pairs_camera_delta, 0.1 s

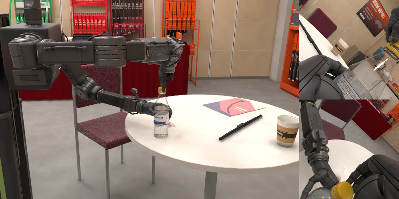R 54 -47 1246, -2 95 31, -8 -31 95, 23, tips 12 21 104, 14 59 104, 0 54 104, -9 35 52, -18 34 47. L 50 54 1275, 26 30 -92, -97 7 -25, 56, tips 13 -5 104, 18 -73 105, 4 -74 105, -11 -74 102, -23 -74 92. Camera 552, 1 -95 -31

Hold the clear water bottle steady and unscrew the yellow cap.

R: position x=+0 y=+0 z=+0 grip=-15 thumb thumb_x=-4 thumb_y=+13 thumb_z=-3 index index_x=+3 index_y=-12 index_z=-2 middle middle_x=+3 middle_y=-3 middle_z=-1 ring ring_x=+0 ring_y=+0 ring_z=+0 little little_x=+1 little_y=+0 little_z=-1 | L: position x=+0 y=+1 z=-1 rotation rx=-0.1 ry=+0.0 rz=+0.1 grip=-15 thumb thumb_x=+1 thumb_y=-32 thumb_z=-6 index index_x=+0 index_y=+17 index_z=-1 middle middle_x=+1 middle_y=+8 middle_z=-1 ring ring_x=+0 ring_y=+3 ring_z=+0 little little_x=+0 little_y=+3 little_z=+1
